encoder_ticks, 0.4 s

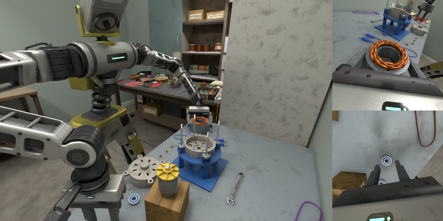R joints 91 81 -114 112 -99 68 99, 349 -384 47, 0 0 -100, -91 -41 0, 43. L joints 51 66 -93 91 1 39 -129, 421 193 34, 31 -90 -30, -94 -33 0, 102. Torso joints 418. Base. Camera 592 -540 426, -41 83 -39, 90 43 -2
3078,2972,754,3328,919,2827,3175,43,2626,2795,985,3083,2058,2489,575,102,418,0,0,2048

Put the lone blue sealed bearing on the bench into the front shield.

3035,2942,739,3292,902,2772,3179,43,2627,2797,984,3086,2057,2488,576,91,418,0,0,2048
